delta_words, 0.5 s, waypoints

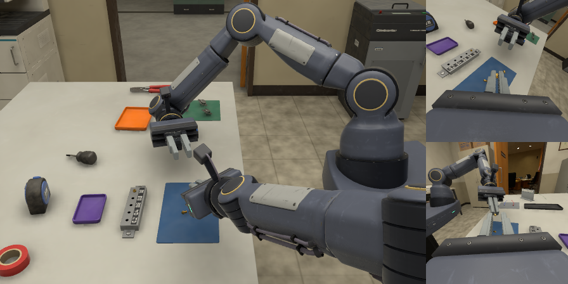R -69 469 715, 28 0 -96, -96 0 -28, 19. L -32 494 623, -38 48 79, 84 -18 51, 5. Camera 585, 0 53 85, 100 0 0

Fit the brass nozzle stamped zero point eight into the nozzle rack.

R right 7 near 27 tipaway 0 L left 7 up 12 away 6 tipaway 15 cw 9 tipleft 12 close 1
